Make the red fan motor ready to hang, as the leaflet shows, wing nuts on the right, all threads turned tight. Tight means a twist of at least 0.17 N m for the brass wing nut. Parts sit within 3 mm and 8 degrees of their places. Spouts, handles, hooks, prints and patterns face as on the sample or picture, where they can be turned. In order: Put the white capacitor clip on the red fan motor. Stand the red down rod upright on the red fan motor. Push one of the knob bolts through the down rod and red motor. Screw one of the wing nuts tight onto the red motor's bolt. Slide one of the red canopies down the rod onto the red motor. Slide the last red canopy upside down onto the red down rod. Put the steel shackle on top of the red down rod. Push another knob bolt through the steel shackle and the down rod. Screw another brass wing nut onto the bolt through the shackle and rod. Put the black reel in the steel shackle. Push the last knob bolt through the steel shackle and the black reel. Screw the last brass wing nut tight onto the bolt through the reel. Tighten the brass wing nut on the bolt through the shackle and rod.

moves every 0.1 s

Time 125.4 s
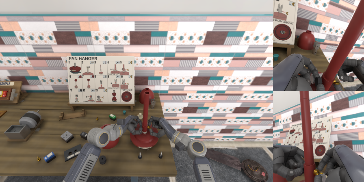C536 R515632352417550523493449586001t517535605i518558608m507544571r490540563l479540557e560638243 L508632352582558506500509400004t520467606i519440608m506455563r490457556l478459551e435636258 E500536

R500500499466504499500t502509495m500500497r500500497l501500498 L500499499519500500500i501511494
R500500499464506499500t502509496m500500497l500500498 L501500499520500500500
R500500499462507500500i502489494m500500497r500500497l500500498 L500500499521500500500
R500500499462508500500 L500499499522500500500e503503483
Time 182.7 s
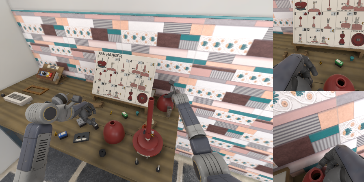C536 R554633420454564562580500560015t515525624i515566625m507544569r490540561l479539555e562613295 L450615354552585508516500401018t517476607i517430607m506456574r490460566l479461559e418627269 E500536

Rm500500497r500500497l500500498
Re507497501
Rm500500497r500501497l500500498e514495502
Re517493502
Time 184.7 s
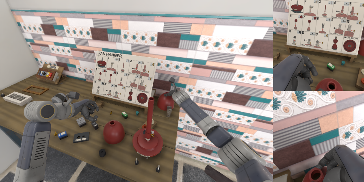C536 R555628420455564561580500559016t515525624i515566625m507545563r490542556l478541551e582600298 L456608353564577506511498401018t517476607i517430607m506456574r490460566l479461559e418626270 E500536

R502467497t502509498i501493498 L529466497501508478500
R502464496t502511498i502491498e508486503 L534462498501509475500
R501462492500499500500t502512497i502489497e512486501 L536461498501509474500
R499462485500497500500t501514497i502487497e514490497 L535462498500509474500
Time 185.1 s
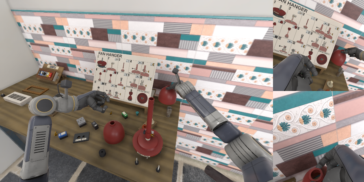C536 R555614418454564561580500560016t515525624i515567625m507545563r490543556l478542551e586595298 L470593352585552497499497400018t517476607i517430607m506456574r490460566l479461559e421625275 E500536

R494460475500495500500t502515496i502485496e517494493 L532465498500508476500
R491457468500493500500t502517496i502483495e519494490 L528471498501507480500
R488456463500492500500t502518496e519493490 L520480497501505486500
R485454461500492500500e517490492 L512487498501503491500
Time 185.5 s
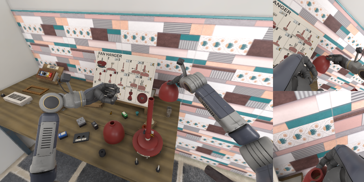C536 R551594403448564556573500568015t515526624i515567625m507545563r490543556l478542551e594592294 L483579351596523487487500401018t517476607i517430607m506456574r490460566l479461559e425625278 E500536

R483453461500492500500e515486495 L505494499500501495500
R482452463500492500500e511483499 L501498499
R480452464500492500500e508479502
R480451464500492500500
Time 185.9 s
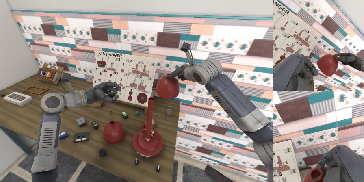C536 R542573387442565550565499576015t515526625i515567625m507545563r490543556l478542551e600585293 L484578352597520486486500401018t517476607i517430607m506456574r490460566l479461559e426625278 E500536

R479452464500491500500
R478453464500491501500e500473507
R476454464500491501500e498472508
R475456462500491500500e495473509
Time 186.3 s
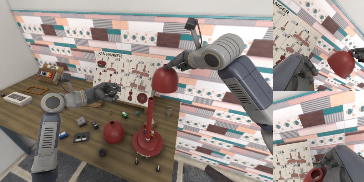C536 R534556373437564543556500583015t515526625i515567625m507545563r490543556l478542551e601574295 L484578352597521486486500401018t517476607i517430607m506456574r490460566l479461559e426625278 E500536

R474461459500491500500e494475508
R474467456500490500500e496477505
R475478454500490500500e498485503
R477489455500490501500e496494503
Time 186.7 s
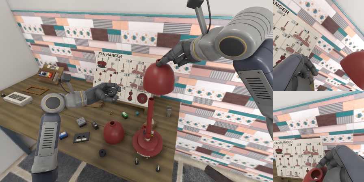C536 R521542351431565533542499591015t515526625i515567625m507545563r490543556l478542551e600564298 L484578352597521487486500401018t517476607i517430607m506456574r490460566l479461559e426625278 E500536

R482500462499492501500e497501502
R487506472500494500500e500504500
R493509483500496500500
R497507492
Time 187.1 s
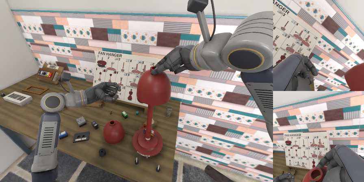C536 R516544341429565527535500594015t515526625i515567625m507545563r490543556l478542551e599565298 L484577352597521487486500401018t517476607i517430607m506456574r490460566l479461559e426625279 E500536

R499504497
hold
hold
hold
R501504499500500501500
